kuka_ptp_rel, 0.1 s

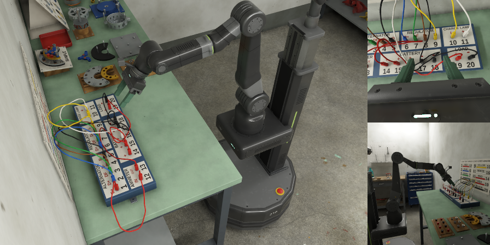R joints 1 17 79 0 43 0, 638 -73 174, 65 -1 -76, -1 -100 0, 60. Torso joints 275. Base. Camera 826 958 1146, -27 -62 -74, -91 42 -1

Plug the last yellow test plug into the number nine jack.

PTP_REL {A1 -1.86, A2 -2.00, A3 -0.48, A4 -1.15, A5 4.93, A6 2.08}
